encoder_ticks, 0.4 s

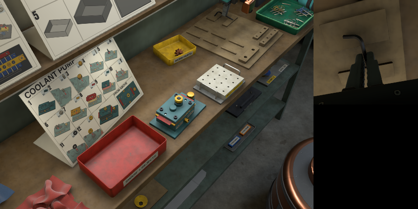R joints 30 24 76 2 74 164, 800 -426 42, 10 -3 -99, -25 -97 0, 6. Camera 455 1112 961, 30 -63 -72, -90 -43 -1
2394,2316,2914,2065,2893,3910,6

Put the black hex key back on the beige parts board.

2389,2344,2881,2049,2961,3919,22
